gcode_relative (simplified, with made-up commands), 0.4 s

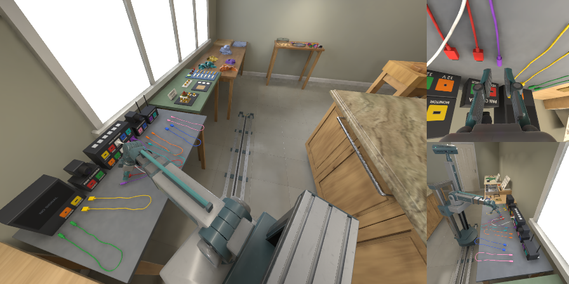R 672 114 70, 25 43 -87, -87 50 0, 23. Base. Camera 7 109 805, 45 -52 -73, -76 -65 0

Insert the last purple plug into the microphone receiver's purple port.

G91 G1 X1.2 Y2.4 Z-4.1
